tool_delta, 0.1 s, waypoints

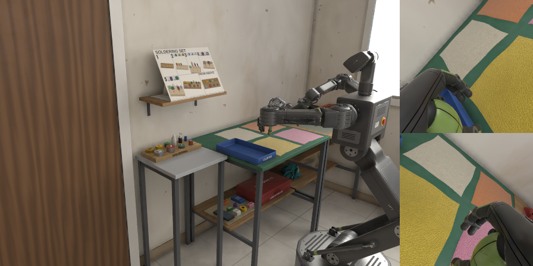R 599 570 1954, 1 100 -1, -64 1 77, 45, tips 15 17 124, 24 77 125, 6 77 125, -10 40 66, -22 39 60. L 401 592 1849, -1 100 0, 48 1 -87, 45, tips 15 -17 124, 24 -77 125, 7 -77 125, -10 -40 66, -21 -39 60. Base. Camera 711, 0 31 95, 100 0 0

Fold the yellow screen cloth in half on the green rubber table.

R507533544499500508501t500499500i500500500m500500500r500500499l500500500 L502499532500502499501t500501500i500500500m500500500r500500500l500500501
